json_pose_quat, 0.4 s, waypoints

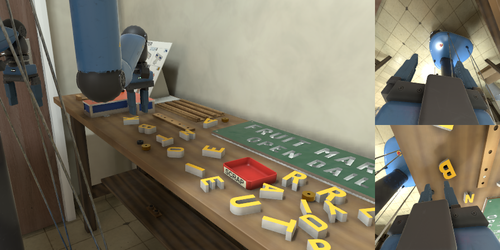R 363 -117 83, 0 0 -100, 87 -50 0, 32. L 229 231 106, 0 -1 -100, 10 -99 1, 92. Base. Camera -476 -667 360, 87 39 -32, 41 -91 -1
{"right": {"position": [0.363, -0.117, 0.083], "rotation": [0.000, -0.865, -0.501, -0.002], "gripper": 0.032}, "left": {"position": [0.229, 0.231, 0.106], "rotation": [0.003, 0.999, 0.051, 0.001], "gripper": 0.092}, "base": [0.000, 0.000, 0.000]}

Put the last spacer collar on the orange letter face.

{"right": {"position": [0.308, -0.147, 0.065], "rotation": [-0.002, -0.869, -0.495, -0.001]}, "left": {"position": [0.230, 0.231, 0.107], "rotation": [0.002, 0.999, 0.049, 0.002]}}
